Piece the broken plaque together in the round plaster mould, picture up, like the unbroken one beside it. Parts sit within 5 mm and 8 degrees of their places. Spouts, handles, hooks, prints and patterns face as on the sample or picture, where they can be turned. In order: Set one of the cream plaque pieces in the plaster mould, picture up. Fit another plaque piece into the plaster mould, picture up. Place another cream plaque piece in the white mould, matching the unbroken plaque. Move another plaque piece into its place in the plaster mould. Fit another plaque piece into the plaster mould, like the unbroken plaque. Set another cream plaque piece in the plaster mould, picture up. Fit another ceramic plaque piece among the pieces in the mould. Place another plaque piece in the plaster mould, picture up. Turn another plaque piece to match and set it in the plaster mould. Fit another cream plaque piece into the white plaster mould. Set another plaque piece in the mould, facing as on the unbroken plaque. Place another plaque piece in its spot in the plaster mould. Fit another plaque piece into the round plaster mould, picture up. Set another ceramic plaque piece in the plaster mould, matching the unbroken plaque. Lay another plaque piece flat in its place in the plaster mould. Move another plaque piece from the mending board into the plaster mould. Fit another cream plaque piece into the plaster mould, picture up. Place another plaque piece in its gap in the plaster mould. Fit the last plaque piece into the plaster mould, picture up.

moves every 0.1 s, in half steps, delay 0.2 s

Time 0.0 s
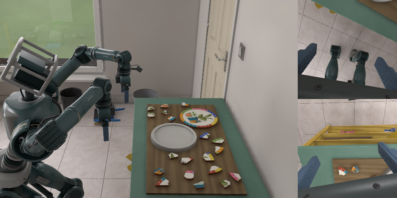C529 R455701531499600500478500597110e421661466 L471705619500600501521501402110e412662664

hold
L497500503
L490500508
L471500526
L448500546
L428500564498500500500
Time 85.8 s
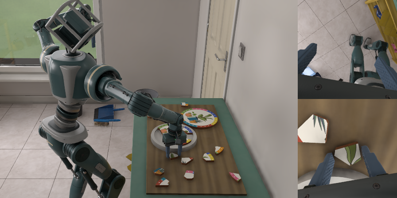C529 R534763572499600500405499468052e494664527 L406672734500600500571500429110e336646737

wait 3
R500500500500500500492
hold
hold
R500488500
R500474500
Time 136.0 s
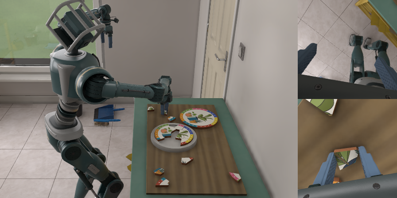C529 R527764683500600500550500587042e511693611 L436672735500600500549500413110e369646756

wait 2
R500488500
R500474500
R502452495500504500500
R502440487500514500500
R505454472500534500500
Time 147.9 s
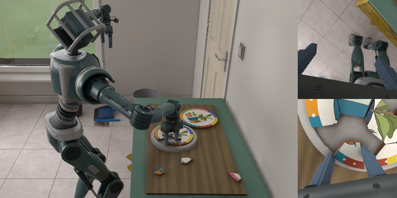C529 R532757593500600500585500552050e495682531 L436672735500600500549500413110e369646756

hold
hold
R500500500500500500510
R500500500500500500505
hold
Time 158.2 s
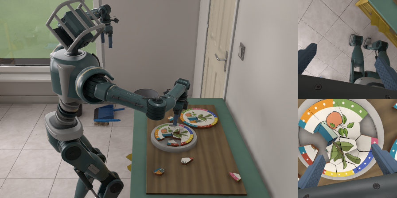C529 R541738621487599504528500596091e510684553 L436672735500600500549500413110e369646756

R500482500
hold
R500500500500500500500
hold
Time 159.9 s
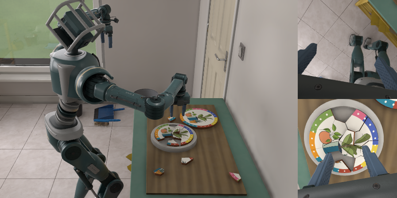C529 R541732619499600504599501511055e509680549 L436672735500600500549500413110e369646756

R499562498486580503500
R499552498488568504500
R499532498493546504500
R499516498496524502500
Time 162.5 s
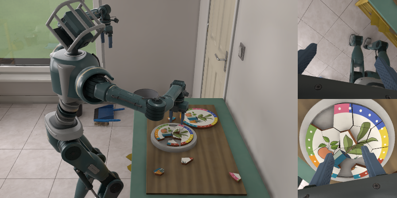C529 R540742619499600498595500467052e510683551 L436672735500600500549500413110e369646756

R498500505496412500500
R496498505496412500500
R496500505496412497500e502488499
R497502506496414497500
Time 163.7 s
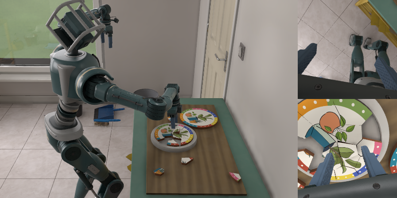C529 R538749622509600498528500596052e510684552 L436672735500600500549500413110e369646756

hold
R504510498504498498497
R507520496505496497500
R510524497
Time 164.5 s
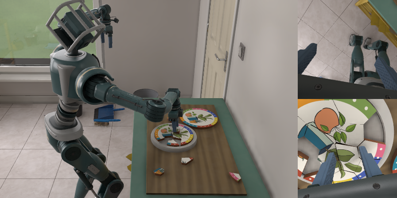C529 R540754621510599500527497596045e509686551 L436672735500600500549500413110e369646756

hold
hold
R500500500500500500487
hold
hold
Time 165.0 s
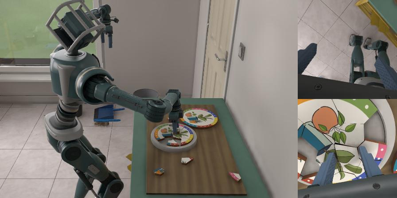C529 R541756621510599501527497596045e509686552 L436672735500600500549500413110e369646756

hold
hold
R500500500500500500493
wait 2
R500490500
R500478500
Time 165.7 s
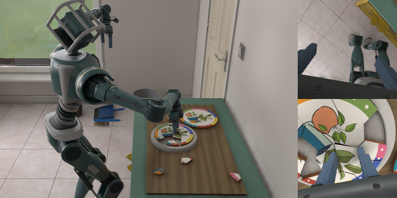C529 R541756621510599501527497596038e509686552 L436672735500600500549500413110e369646756

R500474500501500502500
R500476500500500504500
R500486500501500515500
R500496500505498527500
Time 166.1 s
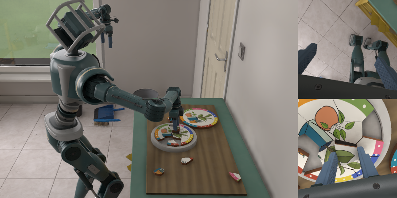C529 R541751621509600501527497596038e509685551 L436672735500600500549500413110e369646756

R502500499507498537500
R500500500507500542500
R498500501505500531500
R500500500504500516500
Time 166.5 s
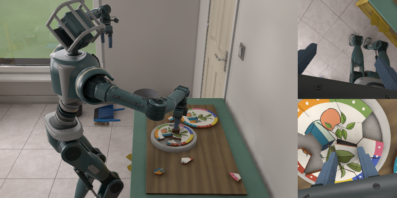C529 R541750621487599505527499596038e510685553 L436672735500600500549500413110e369646756

R500500500501500506500
hold
R500500500500500500500
hold
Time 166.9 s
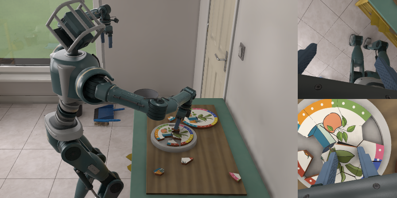C529 R541750621475597507527500596038e512686556 L436672735500600500549500413110e369646756

R502500499500502500500
R502506499500508500500
R500510500500514500500
R499512498500516500500
R502512499500516500500
R502508499
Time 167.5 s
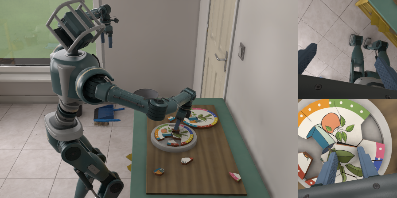C529 R541751621475597508532500595038e511687556 L436672735500600500549500413110e369646756

R500502500
hold
hold
R500500500
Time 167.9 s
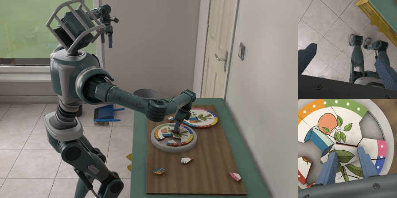C529 R541753621476597510539500592038e511687555 L436672735500600500549500413110e369646756

R500504500
R500508500500502500500
R500512500
R500512500
R500510500
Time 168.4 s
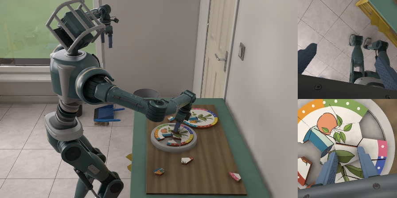C529 R541754621476597510540500592038e511688555 L436672735500600500549500413110e369646756

R500508500
R500506500
hold
hold
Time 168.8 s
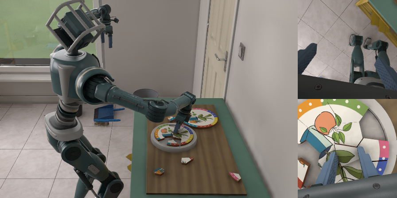C529 R541756621476597510539500592038e511689555 L436672735500600500549500413110e369646756

hold
R500500500500500500510
R500500500500500500506
hold
hold
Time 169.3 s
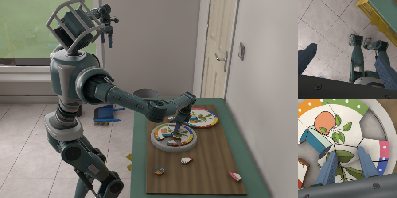C529 R541756621476597510539500592043e511689556 L436672735500600500549500413110e369646756

R500494500
R500486500
R500478504499496498513
R499478510499492498500
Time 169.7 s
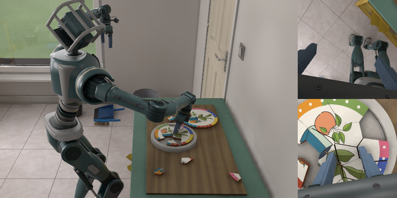C529 R541755621476597510539500592044e511689556 L436672735500600500549500413110e369646756

R496484530500478496500
R494492556497458490500
R490498578497440486500e524494574
R489500590499432485500
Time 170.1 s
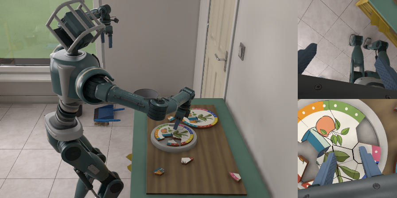C529 R541752624477597508532499595044e512687558 L436672735500600500549500413110e369646756

R488500595500428484500
R487500598502424483500
R488502591505428484500
R490508583508436485500
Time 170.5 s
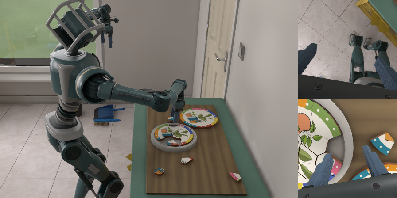C529 R538751646489599497475500597057e516687575 L436672735500600500549500413110e369646756

R493512563508450489500
R495516537504470495500
R498514517502488499500
hold
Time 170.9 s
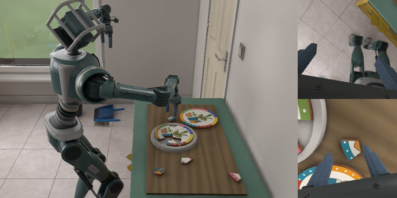C529 R536753661499600499436500577057e517687589 L436672735500600500549500413110e369646756

R500502500502500499500
hold
hold
R500514500500500500495
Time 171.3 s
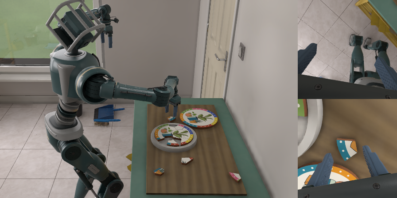C529 R536755663500600500434500575057e517688591 L436672735500600500549500413110e369646756

R500530500500500500492
R500536500
R501530502500500500497
R501522502
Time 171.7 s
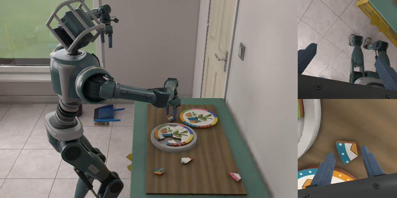C529 R536759663500600500434500575049e516690591 L436672735500600500549500413110e369646756

R500512500
hold
R500502500
R500500500500500500487
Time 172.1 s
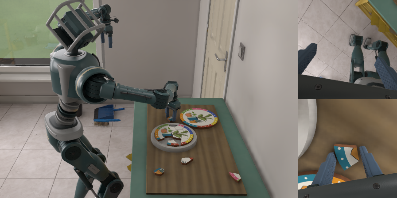C529 R536763663500600500434500575046e516692592 L436672735500600500549500413110e369646756

hold
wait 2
R502500499500500500492
hold
R500500500
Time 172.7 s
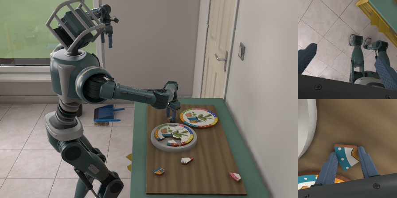C529 R536763663500600500434500575038e516692592 L436672735500600500549500413110e369646756

hold
hold
R500488500
R499472498
R499454494500504500500
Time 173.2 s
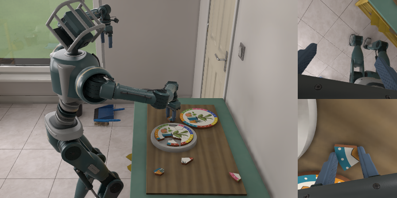C529 R536763663500600500434500575038e516692592 L436672735500600500549500413110e369646756

R496444484500512500500
R491456455500532500500
R485480422500552500500
R479494398501568502500
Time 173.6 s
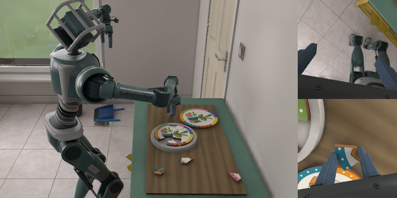C529 R535753660500600500439500579038e517688589 L436672735500600500549500413110e369646756

R475500386501576502500
R474500380501582502500
R475500377498582501500
R475502377498582501500
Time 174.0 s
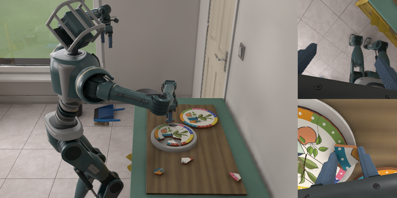C529 R531751637500600501488499599038e515687567 L436672735500600500549500413110e369646756

R475502382501580502500
R478504392501574502500
R479506407500564500500
R487510439498542501500
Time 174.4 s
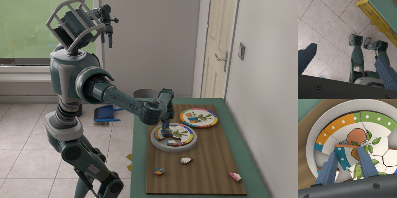C529 R525752610500600501548499588038e504684542 L436672735500600500549500413110e369646756

R494512467498522501500
R498508488500510500500
R498502496500502500500
R500500500
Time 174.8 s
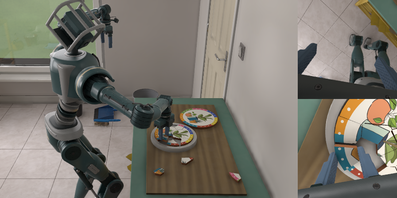C529 R523754599500600500570500571038e496681531 L436672735500600500549500413110e369646756

hold
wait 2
R500502500
R499506498
R499510498
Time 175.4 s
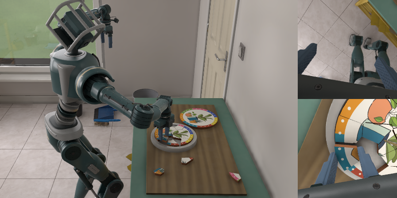C529 R523754599500600500570500571038e495681531 L436672735500600500549500413110e369646756

R501512497
R500512500
R501510502
R500510500
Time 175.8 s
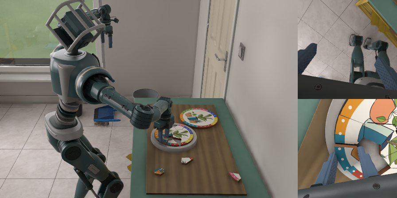C529 R523756598500600500570500571038e495681531 L436672735500600500549500413110e369646756

R500510500
R500508500
R500504500
hold
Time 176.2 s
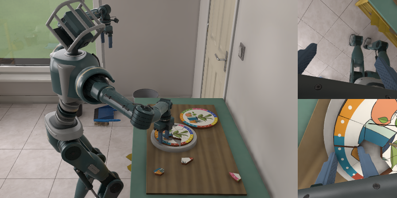C529 R523758598500600500570500571038e496682531 L436672735500600500549500413110e369646756

hold
R500502500500500500510
R500500500500500500506
hold
hold
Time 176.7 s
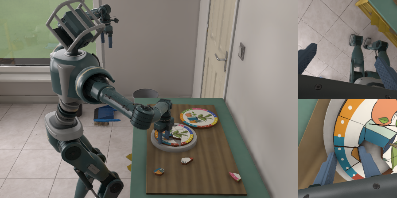C529 R523759598500600500570500571047e496682531 L436672735500600500549500413110e369646756

R500494500
R500484500
R500474496500500500516
R498470488500498500500
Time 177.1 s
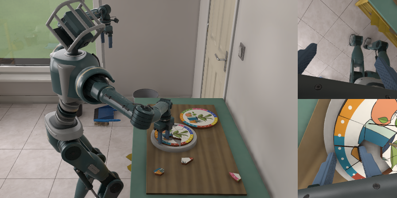C529 R523758598500600500570500571044e496682531 L436672735500600500549500413110e369646756

R495476462500490500500
R491488428500480500500
R487498400500474500500
R485500383500470500500
